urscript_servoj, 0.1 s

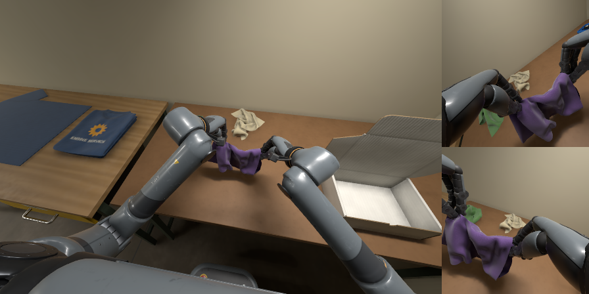R joints 5 34 -31 134 11 -69 60, 507 -86 168, 17 41 -90, 98 -5 16, 0, tips 16 41 125, 24 55 126, 6 52 127, -13 47 121. L joints 16 22 -29 132 11 -86 36, 520 68 211, 16 -19 -97, -96 21 -20, 0, tips 16 -38 124, 24 -52 125, 6 -53 125, -13 -48 121. Torso joints 713. Base. Head 9 49. Camera 128 12 625, 65 10 -75, 15 -99 0
servoj([0.0905, 0.5925, -0.5368, 2.3465, 0.1866, -1.2081, 1.0525]) # right
rq_move(255) # right
set_thumb([0.016, 0.041, 0.125]) # right
set_index([0.024, 0.055, 0.126]) # right
set_middle([0.006, 0.052, 0.127]) # right
set_ring([-0.013, 0.047, 0.121]) # right
servoj([0.2708, 0.3772, -0.5003, 2.3037, 0.1952, -1.4941, 0.6203]) # left
rq_move(255) # left
set_thumb([0.016, -0.038, 0.124]) # left
set_index([0.024, -0.052, 0.125]) # left
set_middle([0.006, -0.053, 0.125]) # left
set_ring([-0.013, -0.048, 0.121]) # left
set_torso([0.713])
set_base([0.000, 0.000, 0.0000])
set_head([0.1508, 0.8517])

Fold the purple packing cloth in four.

servoj([0.1681, 0.6380, -0.5105, 2.3538, 0.2627, -1.2654, 0.9865]) # right
set_thumb([0.019, 0.062, 0.117]) # right
set_index([0.023, 0.042, 0.121]) # right
set_middle([0.006, 0.043, 0.122]) # right
set_ring([-0.013, 0.048, 0.121]) # right
rq_move(253) # left
set_thumb([0.020, -0.070, 0.110]) # left
set_index([0.022, -0.032, 0.116]) # left
set_middle([0.006, -0.044, 0.120]) # left
set_ring([-0.012, -0.048, 0.121]) # left
set_base([0.000, 0.000, 0.0002])
